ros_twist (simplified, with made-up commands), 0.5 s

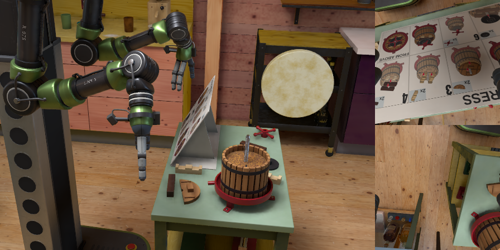R 337 -300 279, 0 0 -100, -26 97 0, 126, tips 0 -75 146, 12 74 147, -12 74 147. L 342 298 279, 0 0 -100, 27 96 0, 124, tips 0 71 146, 12 -70 147, -12 -70 147. Base. Camera 606 -1233 856, -14 89 -44, 99 17 2

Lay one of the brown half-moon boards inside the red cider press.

right_twist: {linear: {x: 0.001, y: 0.000, z: 0.000}, angular: {x: 0.00, y: 0.00, z: 0.00}}
right_gripper: {position: 0.126}
right_thumb: {thumb_x: 0.000, thumb_y: 0.000, thumb_z: 0.000}
right_index: {index_x: 0.000, index_y: 0.000, index_z: 0.000}
right_middle: {middle_x: 0.000, middle_y: 0.000, middle_z: 0.000}
left_twist: {linear: {x: 0.147, y: -0.040, z: 0.001}, angular: {x: 0.00, y: 0.01, z: -0.09}}
left_gripper: {position: 0.083}
left_thumb: {thumb_x: 0.000, thumb_y: -0.032, thumb_z: 0.001}
left_index: {index_x: 0.000, index_y: 0.032, index_z: 0.001}
left_middle: {middle_x: 0.000, middle_y: 0.032, middle_z: 0.001}
cmd_vel: {linear: {x: 0.000, y: 0.000}, angular: {z: 0.000}}
